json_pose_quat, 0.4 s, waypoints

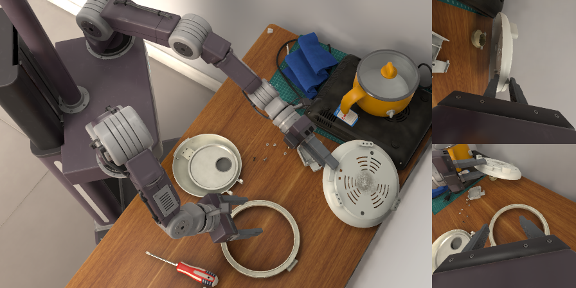R 347 -406 867, 67 14 -73, 21 -98 0, 80. L 587 -315 873, 51 -83 -24, 12 -21 97, 28. Camera 284 -833 2165, 1 45 -89, 98 -18 -8
{"right": {"position": [0.347, -0.406, 0.867], "rotation": [0.036, -0.926, -0.097, -0.364], "gripper": 0.080}, "left": {"position": [0.587, -0.315, 0.873], "rotation": [0.593, 0.758, 0.214, 0.169], "gripper": 0.028}}

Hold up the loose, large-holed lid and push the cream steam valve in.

{"left": {"position": [0.576, -0.307, 0.881], "rotation": [0.592, 0.758, 0.215, 0.168], "gripper": 0.025}}
